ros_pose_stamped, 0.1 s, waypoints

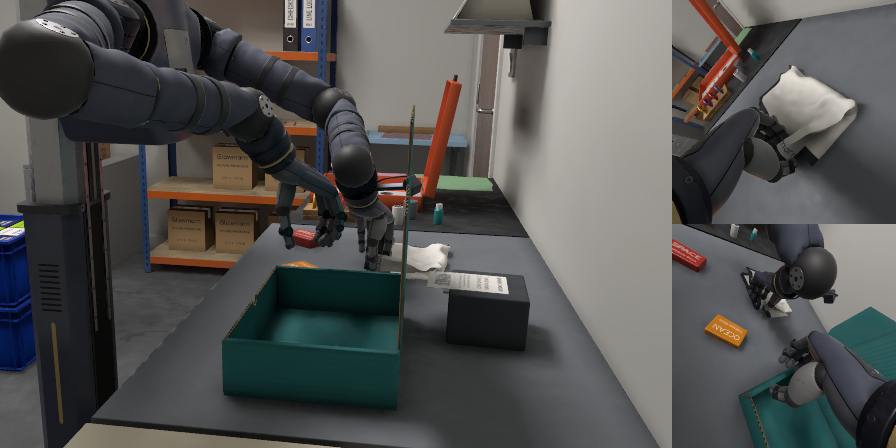R 376 -187 116, 0 0 -100, 78 62 0, 36, tips 15 21 125, 21 72 125, 4 72 125, -13 73 122, -27 75 109. L 484 26 19, 0 0 -100, -31 -95 0, 29, tips 15 -25 124, 21 -70 125, 4 -67 126, -13 -68 122, -28 -72 110. Base. Camera 522 -1161 386, -10 97 -24, 99 11 3
right_pose: {position: {x: 0.3761, y: -0.1874, z: 0.1163}, orientation: {x: 0.436, y: 0.900, z: 0.002, w: 0.000}}
right_gripper: {position: 0.0360}
right_thumb: {thumb_x: 0.0153, thumb_y: 0.0212, thumb_z: 0.1247}
right_index: {index_x: 0.0208, index_y: 0.0724, index_z: 0.1255}
right_middle: {middle_x: 0.0042, middle_y: 0.0720, middle_z: 0.1253}
right_ring: {ring_x: -0.0127, ring_y: 0.0727, ring_z: 0.1218}
right_little: {little_x: -0.0275, little_y: 0.0753, little_z: 0.1093}
left_pose: {position: {x: 0.4835, y: 0.0257, z: 0.0194}, orientation: {x: -0.988, y: 0.156, z: 0.002, w: 0.002}}
left_gripper: {position: 0.0285}
left_thumb: {thumb_x: 0.0148, thumb_y: -0.0251, thumb_z: 0.1242}
left_index: {index_x: 0.0208, index_y: -0.0697, index_z: 0.1252}
left_middle: {middle_x: 0.0039, middle_y: -0.0675, middle_z: 0.1256}
left_ring: {ring_x: -0.0127, ring_y: -0.0685, ring_z: 0.1219}
left_little: {little_x: -0.0279, little_y: -0.0716, little_z: 0.1097}
base: {forward: 0.0000, left: 0.0000, turn_left: 0.000}

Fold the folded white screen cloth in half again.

right_pose: {position: {x: 0.3762, y: -0.1870, z: 0.1167}, orientation: {x: 0.436, y: 0.900, z: 0.002, w: 0.000}}
right_gripper: {position: 0.0364}
right_thumb: {thumb_x: 0.0155, thumb_y: 0.0209, thumb_z: 0.1248}
right_index: {index_x: 0.0207, index_y: 0.0726, index_z: 0.1255}
right_middle: {middle_x: 0.0042, middle_y: 0.0722, middle_z: 0.1254}
right_ring: {ring_x: -0.0127, ring_y: 0.0726, ring_z: 0.1218}
right_little: {little_x: -0.0274, little_y: 0.0761, little_z: 0.1093}
left_pose: {position: {x: 0.4834, y: 0.0260, z: 0.0190}, orientation: {x: -0.988, y: 0.157, z: 0.001, w: 0.002}}
left_gripper: {position: 0.0181}
left_thumb: {thumb_x: 0.0149, thumb_y: -0.0302, thumb_z: 0.1242}
left_index: {index_x: 0.0208, index_y: -0.0647, index_z: 0.1252}
left_middle: {middle_x: 0.0039, middle_y: -0.0601, middle_z: 0.1256}
left_ring: {ring_x: -0.0127, ring_y: -0.0611, ring_z: 0.1219}
left_little: {little_x: -0.0280, little_y: -0.0648, little_z: 0.1097}
